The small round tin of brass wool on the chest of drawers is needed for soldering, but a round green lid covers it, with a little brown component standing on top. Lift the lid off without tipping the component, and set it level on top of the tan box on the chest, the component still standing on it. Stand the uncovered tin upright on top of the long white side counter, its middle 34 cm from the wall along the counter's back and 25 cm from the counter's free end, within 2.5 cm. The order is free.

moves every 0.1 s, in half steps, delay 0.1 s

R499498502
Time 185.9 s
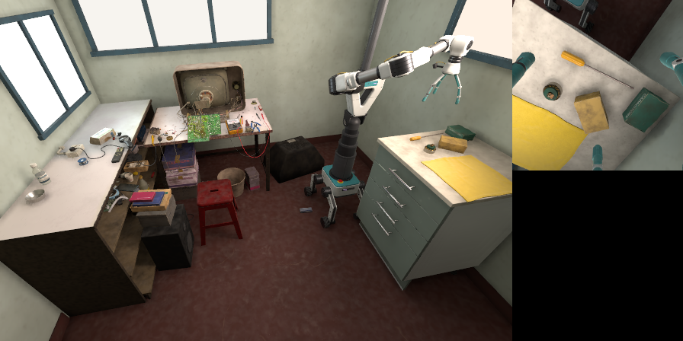C538 R767647599500600500598500520175t500404700i583548700m417548700e681590572

B499505504
B495518515
B491531526
R519504511 B490536530
B492531525
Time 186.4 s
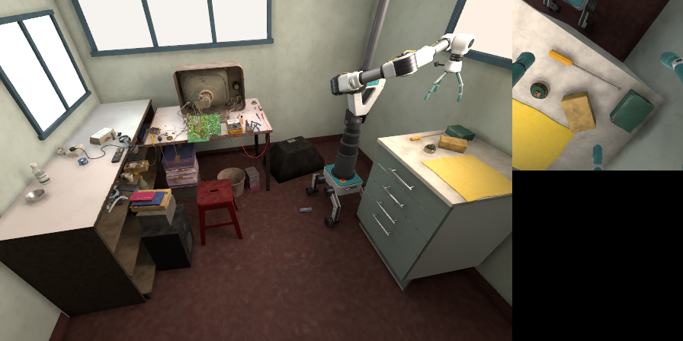C538 R776646608501600501597499525175t500404700i583548700m417548700e691590576

B496517514
hold
hold
hold
hold
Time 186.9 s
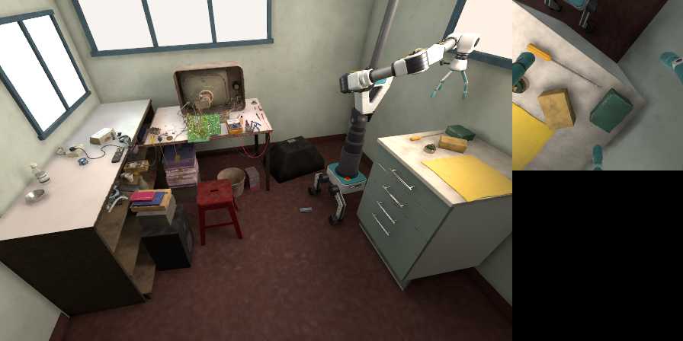C538 R786647614500600500596500529175t500404700i583548700m417548700e701590580

hold
hold
R496510485t500504500i496498500m504498500e482492490 B500500500
R480516462t500510500i491495500m508495500e463484476
R462526432t500512500i490494500m510494500e447492458
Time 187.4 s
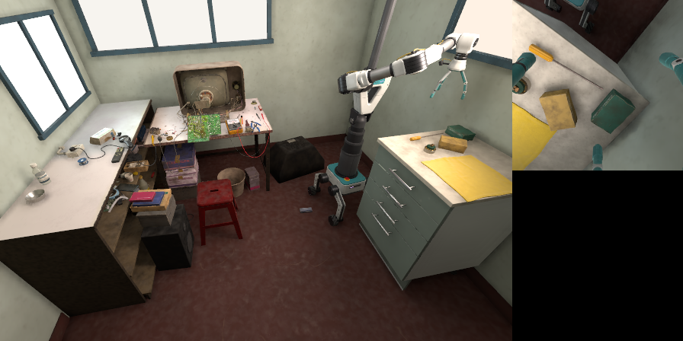C538 R785648614500600500596500529174t500407700i581547700m419547700e701590580

R453534413t500511500i491494500m510495500e441508444
R450542404t500511500i490494500m510495500e437522436
R448546400t500511500i490495500m509495500e434530434
R448548397t500511500i490495500m509494500e436532438
R448548400t500511500i490495500m509494500
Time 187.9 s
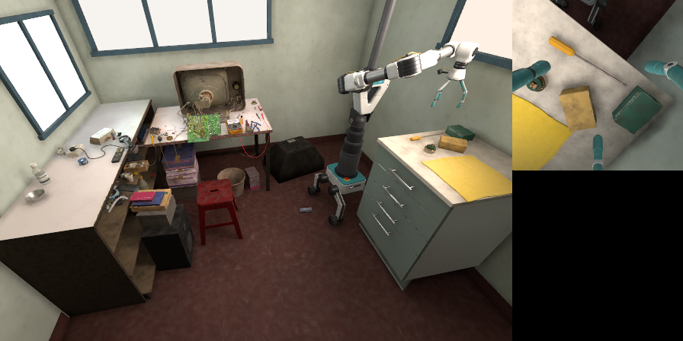C538 R776656595500600500596499529135t500426700i564537700m436537700e690591570

R448550400t500511500i490494500m509494500
R450552401t500511500i490494500m510495500
R450554401t500511500i490494500m510495500
R451560402t500511500i490494500m510495500
R455566407t500512500i490494500m510494500e444544461
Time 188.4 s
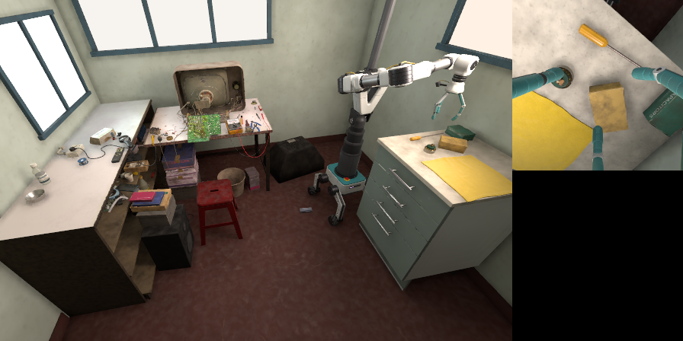C538 R766666574500600500596500529099t500444700i548528700m451529700e676599558

R458572414t500512500i490494500m510494500e446546465
R464576426t500512500i490494500m510494500e455560466
R469578439t500505500i496497500m504497500
R480576459t500504500i496498500m504497500
R488566475t500504499i496498499m504498499
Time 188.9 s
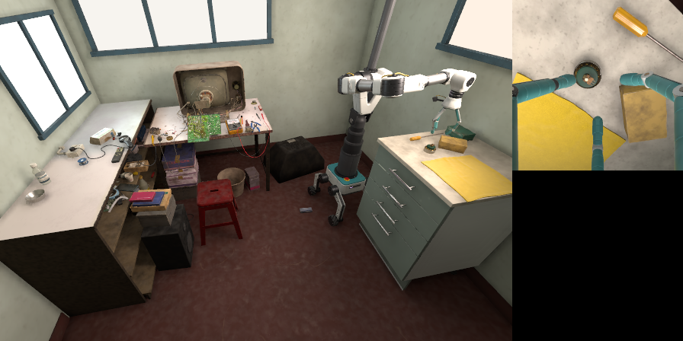C538 R758681558500600501596500529069t500460700i535520700m464521700e666609551

R495544489t500511498i486492497m514492497
Rt500502500i498499500m502499500
Rt500497501i503502501
Rt500494501
hold
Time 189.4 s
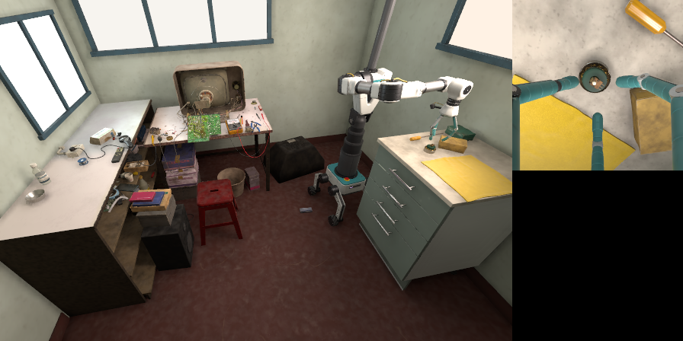C538 R756689555500600500596500529060t500464700i531518699m468518699e665615549

hold
hold
hold
R501496506
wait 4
R498516499
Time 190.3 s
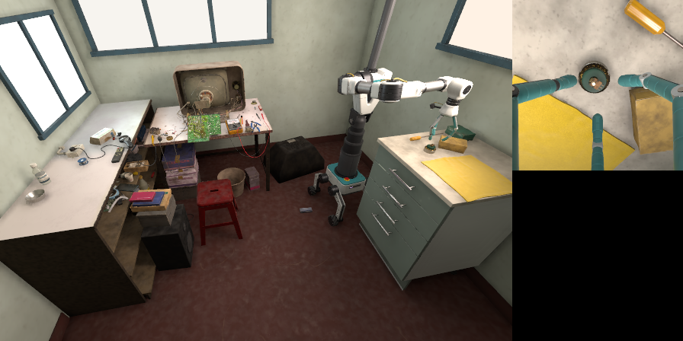C538 R756689556500600500596500529062t500462700i532519700m468519700e665615549

R493534495
R493548495
R497552498
R499550502
R500546503
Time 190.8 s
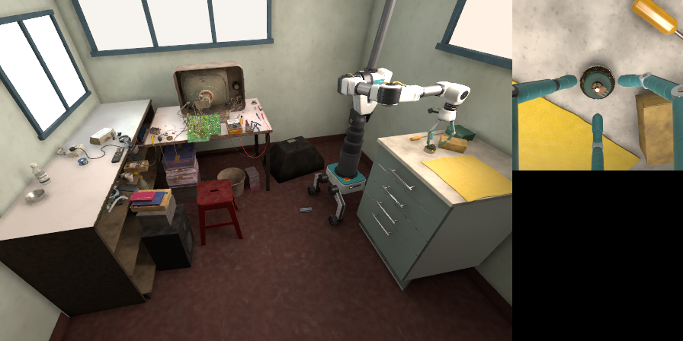C538 R755696555500600500596500529062t500462700i532519700m468519700e664618548

R502538501e500518497
R500530503
R502518504
R502508504
hold
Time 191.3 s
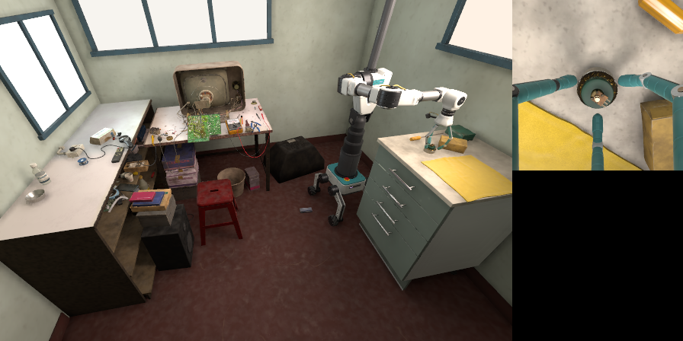C538 R755703555500600500596500529062t500462700i532519700m468519700e664622547

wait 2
Rt500503500i498498500m502499500
Rt500508500i493496500m507496500
Rt500512500i490494500m510494500
Rt500511500i490494500m510494500
Rt500505499i494497499m506497499
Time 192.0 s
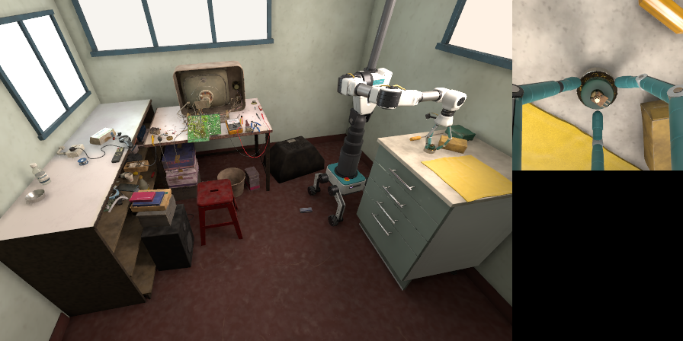C538 R755703555500600500596500529048t500470700i527515700m474515700e664622547

Rt500507498i490494497m510494497
R502496501t500511496i486492495m514492495
R502484501t500510497
R503468502
R507446505
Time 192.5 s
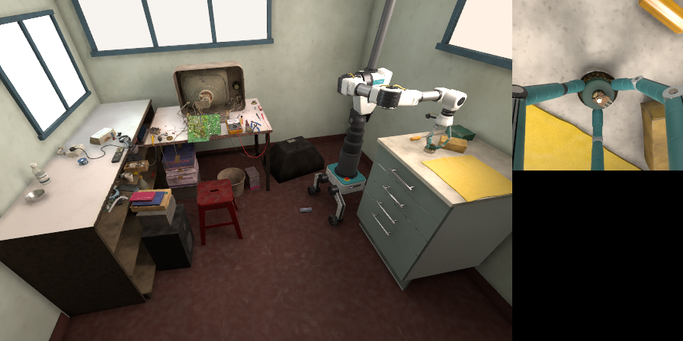C538 R755703555500600500596500529039t500475699i523513699m477513699e664622547

R515432506
R542432513
R569442517e565472526
R594460522e588482535
R606478526e602492542
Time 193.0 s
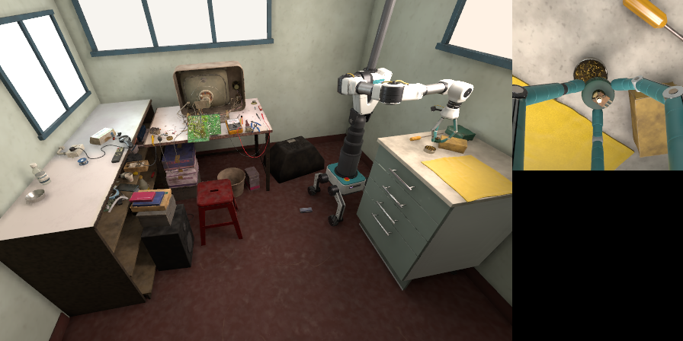C538 R761691556500600500596500529039t500475699i523513699m477513699e669617550

R613490528
R613498528
R606504526
R594510522
R575520518
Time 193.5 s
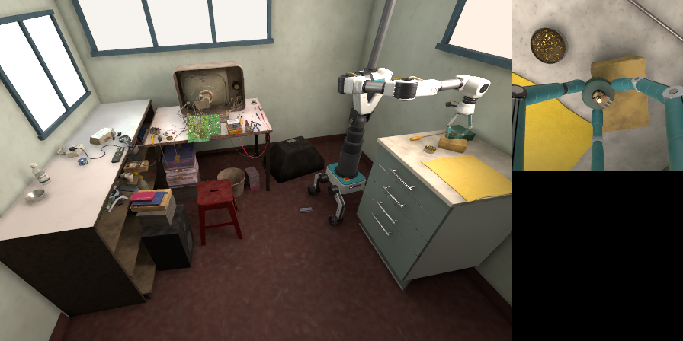C538 R782689560500600501596500529039t500475699i523513699m477513699e691617560

R554526514
R530522509
hold
hold
hold
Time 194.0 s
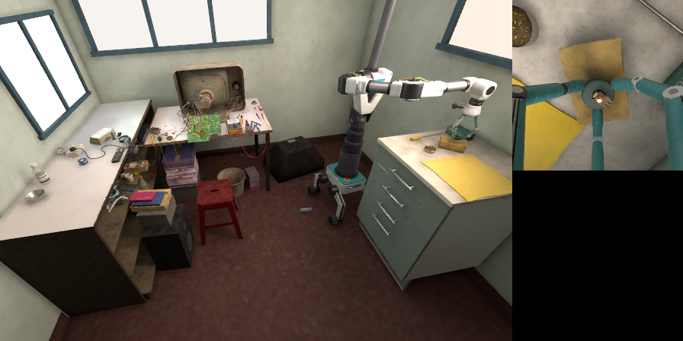C538 R793693563500600500596500529039t500475699i523513699m477513699e701621566

hold
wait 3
R496498502
hold
hold
hold
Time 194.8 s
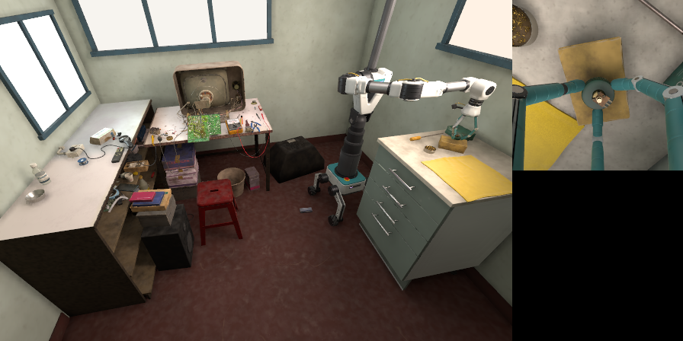C538 R793693563500600500596500529039t500475699i523513699m477513699e701621566

hold
R500504503
R499510502
R499514502e500504500
R499514502t500509498i487491495m513494496
R500510503
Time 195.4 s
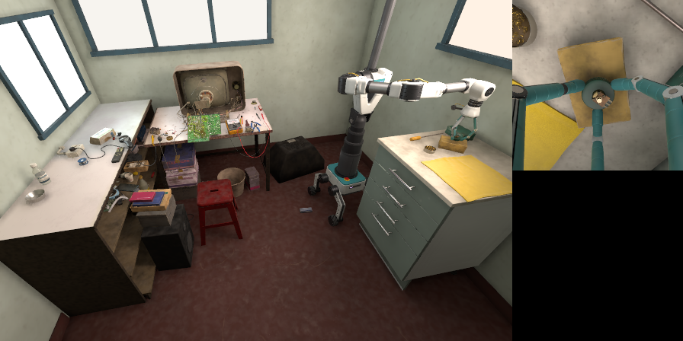C538 R793695563500600500596500529039t500475699i523513699m477513699e701621566

R500508503
R500506503
hold
Ri485492496m512493496
hold
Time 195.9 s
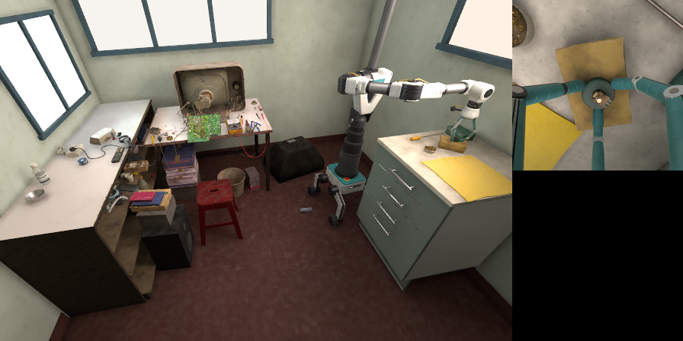C538 R793697563500600500596500529039t500474699i524513699m478514699e701622566

hold
R499498502t500504499i493496498m506496498
Rt500499500i500499500m501500500
Ri501500500m499501500
Rt500499500i502501500m499501500
Rt500498500i502501500m498501500
Rt500497500i502501500m498501500
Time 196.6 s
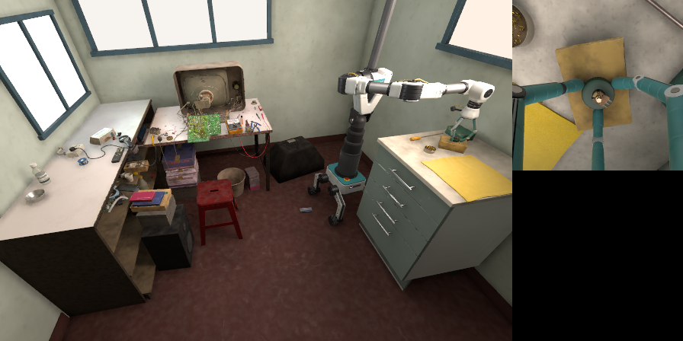C538 R793697563500600500596500529043t500473699i525514699m476514699e701622566

Rt500491500i507504500m492504500
Ri506504500
hold
Rt500498501
R499488502i501501501
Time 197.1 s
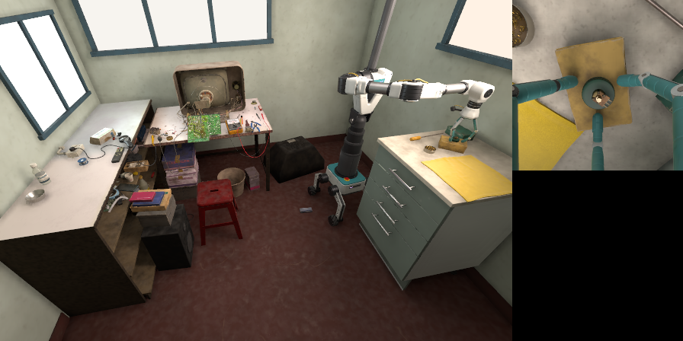C538 R793697563500600500596500529060t500463699i532518699m469518699e701622566

R499468502m499501501
R494444501
R484422498
R459422493e461458480
R426442487
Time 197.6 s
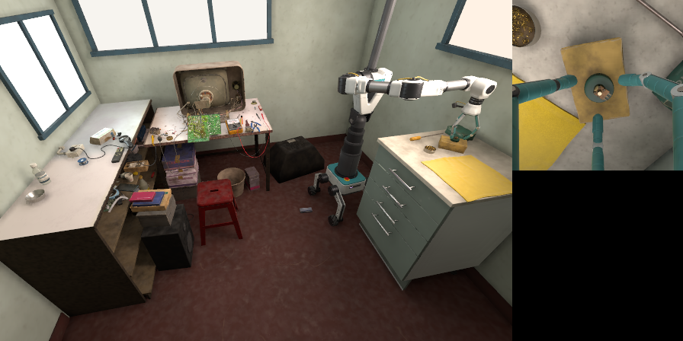C538 R792690562500600500596500529063t500462700i533519700m467519700e700619566

R398468482
R381484478e386482439
R377496477e384488443
R378502478e384496450
R391516482e395506455
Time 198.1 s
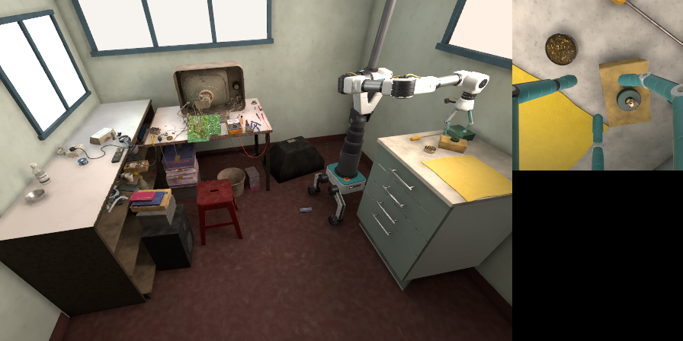C538 R774683558501600500596499529063t500462700i533519700m467519700e681613555

R409532483e409514466
R435548488
R460554494
R481546499
R494528501
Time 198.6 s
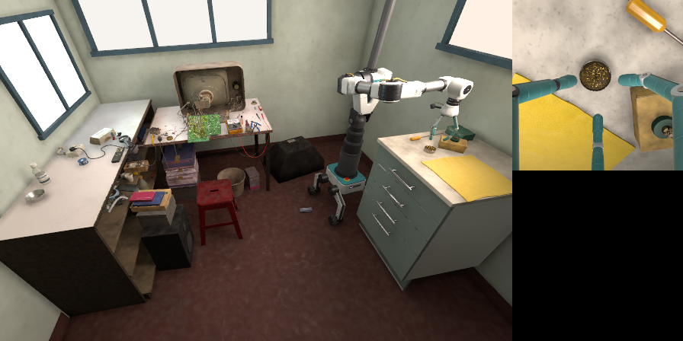C538 R756689555501600500596499529063t500462700i533519700m467519700e664615549

hold
hold
hold
hold
R500498503
hold
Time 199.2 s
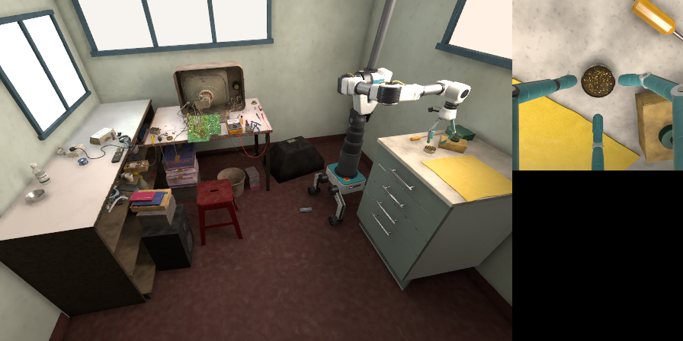C538 R755693555500600500596500529063t500462700i533519700m467519700e663617548

R502498504
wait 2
R503516502t500495500i504503500m496502500
R503536502t500492500i507504500m493504500
R503552502
R503554502
R502550504
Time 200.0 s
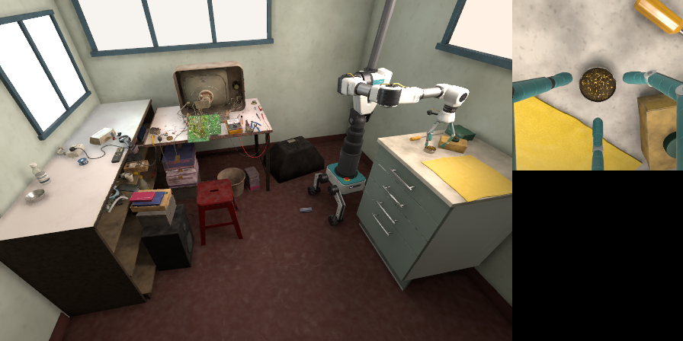C538 R755699555500600500596500529078t500455700i539522700m461523700e664620548

R502546504t500499500
R502538504
R500530503e501516498
R500520503e498508499
Re500502500
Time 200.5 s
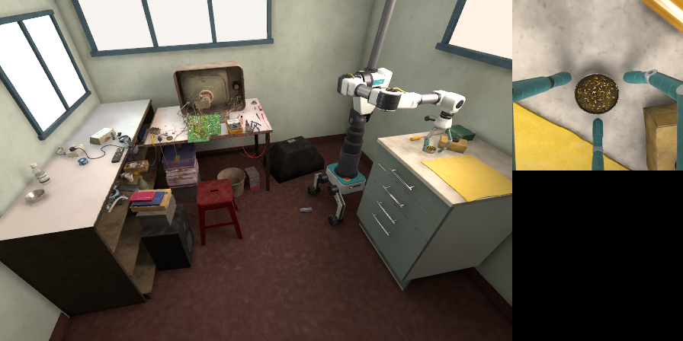C538 R756707555500600500596500529079t500454700i540523700m460523700e664625547

hold
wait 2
Rt500503500i497499500m502498500
Rt500509500i492496500m507495500
Rt500512500i489494500m510494500
Rt500512500i489494500m511494500
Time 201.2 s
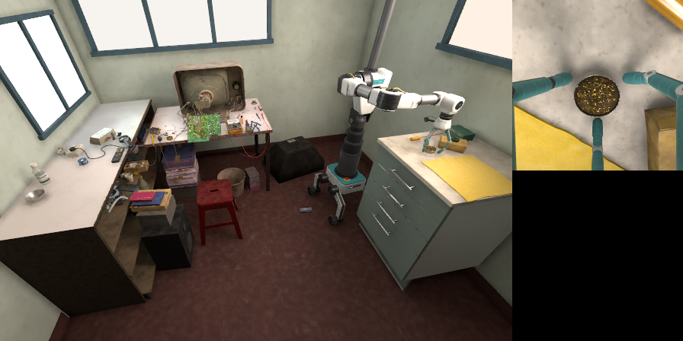C538 R756708555500600500596500529073t500458700i537521700m463521700e664625547

Rt500503499i496498499m504498499
Rt500507498i491495497m509495497
Rt500513496i483490495m517490495
Rt500517496i480488494m521488494
R500494503
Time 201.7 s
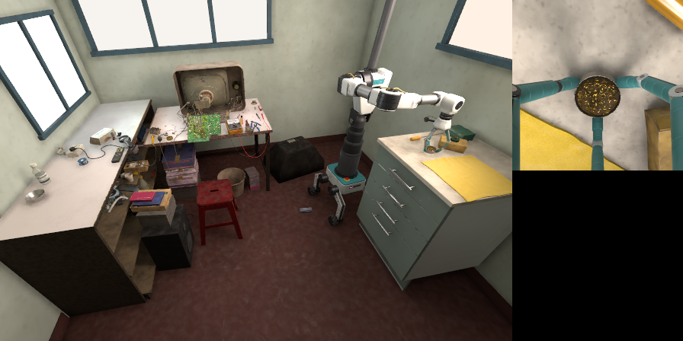C538 R756709555500600500596500529054t500467699i529517699m471517699e664625547

R500478503t500515497
R499454502
R494426498
R482404495
R458400483e452450498
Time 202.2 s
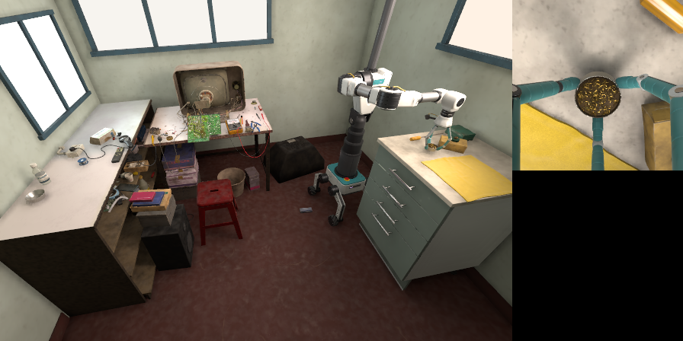C538 R755703555500600500596500529053t500468698i528517699m471517699e664622547

R432408472e427450495
R407428462
R390448455
R384468450
R379482449
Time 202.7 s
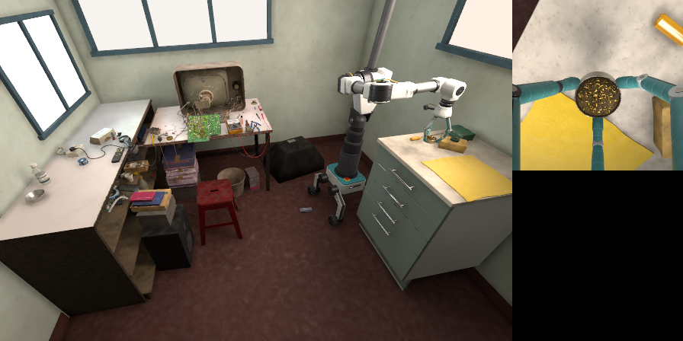C538 R741686548501600500596499529053t500468698i528517699m471517699e649614546

R379490449e384504504
R379494449e387506508
R379496449e384508516
R379498449e389510519
R379498449
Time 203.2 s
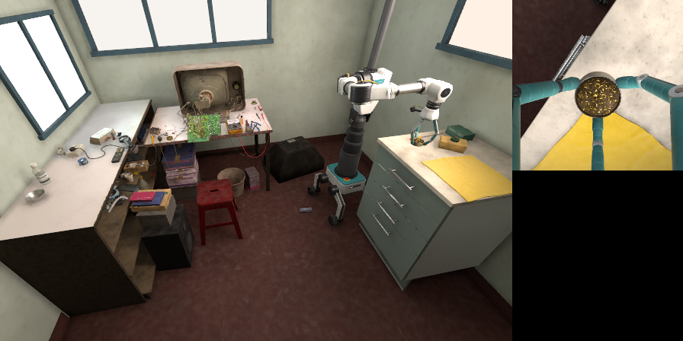C538 R717684537501600500596499529053t500468698i528517699m471517699e625615547

R379498449
R379498449
R379496449
R379496449e409516536
R378496448e414514539
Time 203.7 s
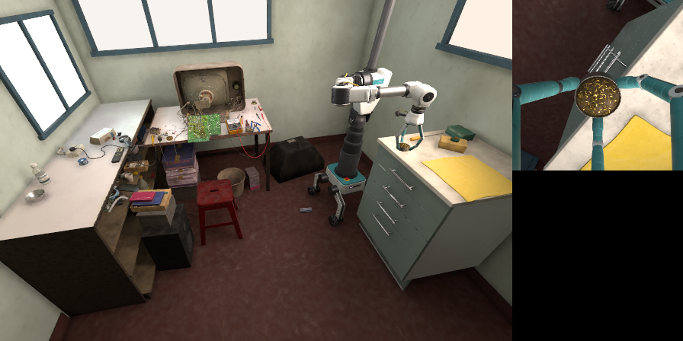C538 R692684526501600500596499529053t500468698i528517699m471517699e604618553

R379498449e420512541
R384498450
R396496456
R413496463
R444496478
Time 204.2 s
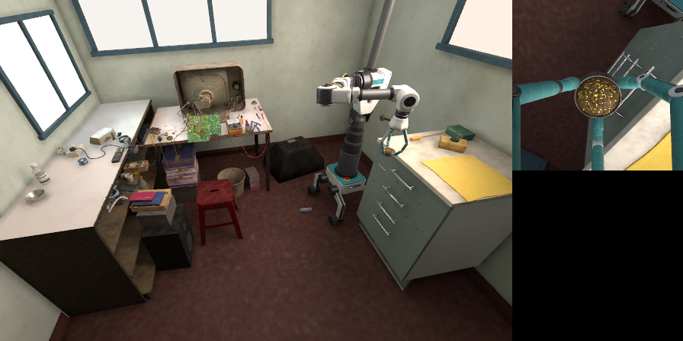C538 R668684516501600500596499529053t500468698i528517699m471517699e588621561

R472498490
hold
hold
hold
B500499500
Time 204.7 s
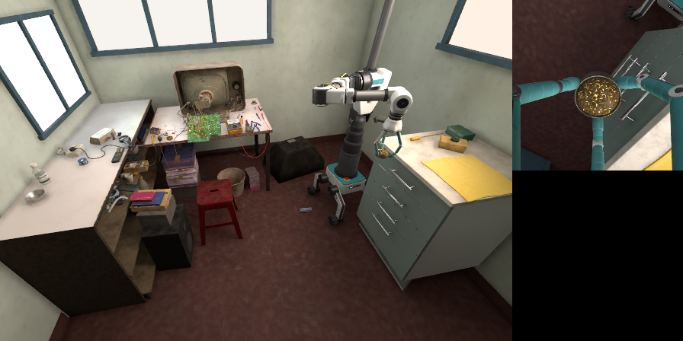C538 R660684513500600500596500529053t500468698i528517699m471517699e584622563

B499494500
B498484499
B497473499
B496463499
B495454498
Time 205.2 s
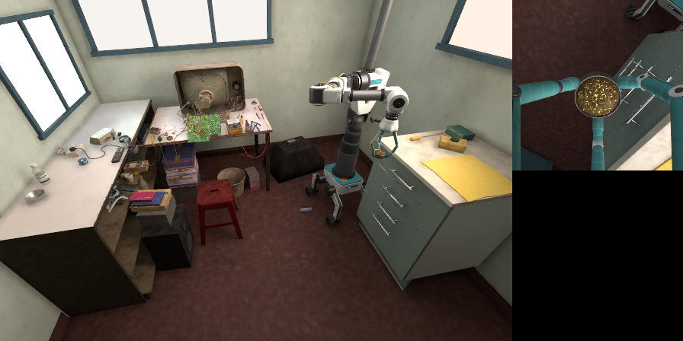C538 R653684512500600500596500528053t500468698i528517699m471517699e577622563

B495447497
B494443497
B493440497
B493438497
B493439497
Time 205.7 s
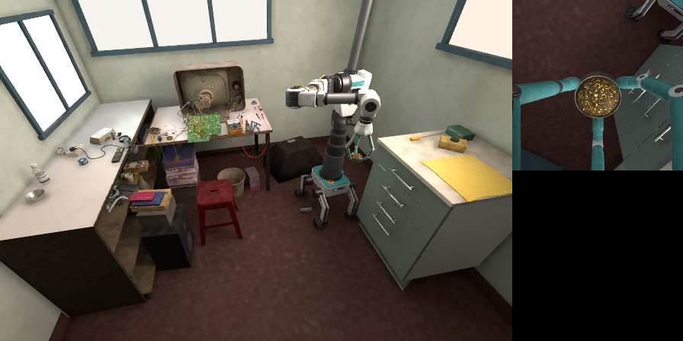C538 R619685506500600500596500527053t500468698i528517699m471517699e547622558

B493442497
B494446498
B495452498
B496460498
B497470498
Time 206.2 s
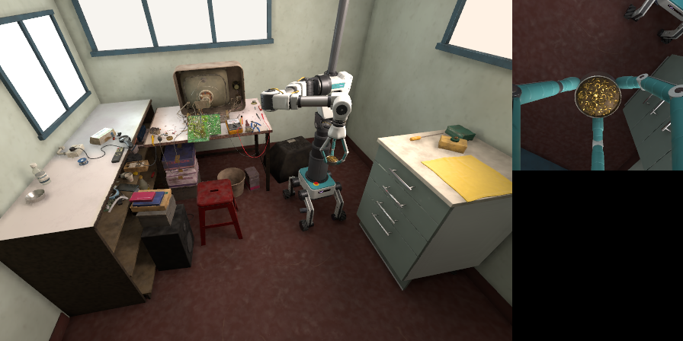C538 R588685501501600500596499527053t500468698i528517699m471517699e516622554

B498480499
B499491499
B501498499
B504500497
Rt500514497i481487494m520487494 B508498494
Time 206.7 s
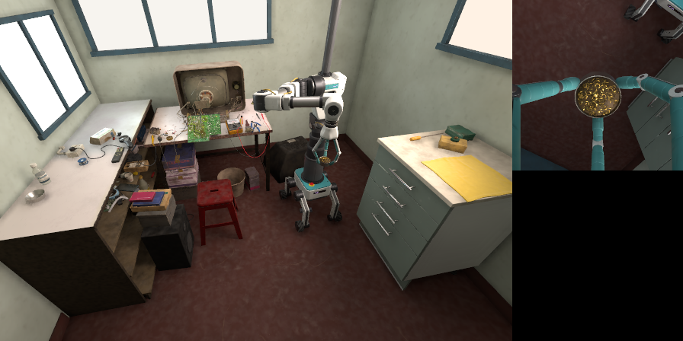C538 R581684500500600500597500526053t500468698i528517699m471517699e507621552

B513496491
B516495489
B520494486
B523493483
B527493481
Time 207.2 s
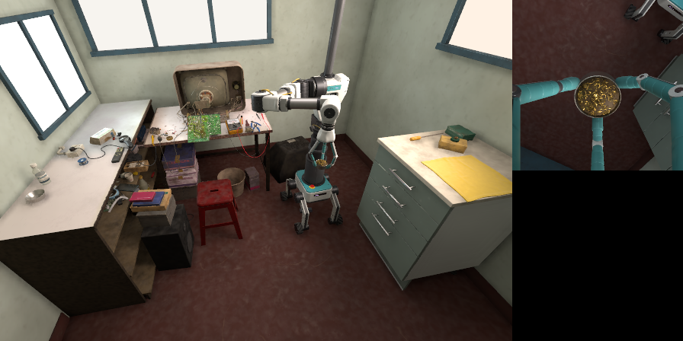C538 R575684493500600500598500522053t500467699i528516699m471517699e503622549

B531493479
R503496502 B534491476
B537490473
B540489471
B543488469
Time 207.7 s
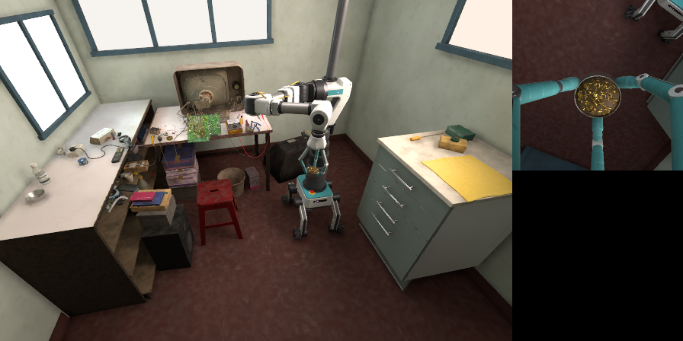C538 R560684478500600500599500513053t500467699i528516699m471517699e494622541

B546487466
B550486464
B552485463
B554484461
B557483459
